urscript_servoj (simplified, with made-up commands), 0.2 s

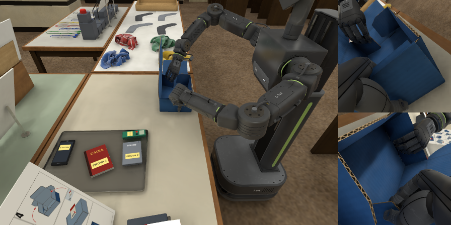R joints 111 44 -127 101 117 -24 -53, 555 -129 53, 36 -2 -93, 11 99 2, 0, tips 14 33 103, 18 44 106, 4 41 103, -10 41 100, -23 40 92. L joints 78 41 -86 87 113 -55 -51, 527 86 20, -1 -10 -100, -7 99 -10, 5, tips 15 -28 105, 17 -45 104, 3 -47 104, -10 -49 102, -24 -50 92. Torso joints 565. Base. Camera 596 845 642, -2 -76 -65, -100 2 1
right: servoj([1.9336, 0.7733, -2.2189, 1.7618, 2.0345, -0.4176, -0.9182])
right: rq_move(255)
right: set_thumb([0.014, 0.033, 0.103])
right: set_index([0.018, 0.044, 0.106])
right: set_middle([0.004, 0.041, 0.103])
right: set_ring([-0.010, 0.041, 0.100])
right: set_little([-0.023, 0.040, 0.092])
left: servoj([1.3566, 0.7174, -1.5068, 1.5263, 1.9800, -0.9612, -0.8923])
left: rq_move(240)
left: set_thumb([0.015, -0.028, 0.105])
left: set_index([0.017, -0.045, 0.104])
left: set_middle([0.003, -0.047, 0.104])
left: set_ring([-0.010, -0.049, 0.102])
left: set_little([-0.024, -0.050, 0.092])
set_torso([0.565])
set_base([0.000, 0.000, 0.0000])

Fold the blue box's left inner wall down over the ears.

right: servoj([1.9063, 0.7649, -2.2144, 1.7418, 2.0416, -0.4191, -0.9366])
right: set_thumb([0.017, 0.062, 0.087])
right: set_index([0.016, 0.023, 0.096])
right: set_middle([0.004, 0.036, 0.101])
left: servoj([1.3406, 0.7125, -1.5025, 1.5025, 2.0019, -0.9653, -0.9002])
left: rq_move(255)
left: set_thumb([0.017, -0.060, 0.089])
left: set_index([0.017, -0.033, 0.099])
left: set_middle([0.004, -0.042, 0.102])
left: set_ring([-0.011, -0.046, 0.101])
left: set_little([-0.024, -0.048, 0.092])
set_torso([0.564])
set_base([0.000, 0.000, 0.0003])
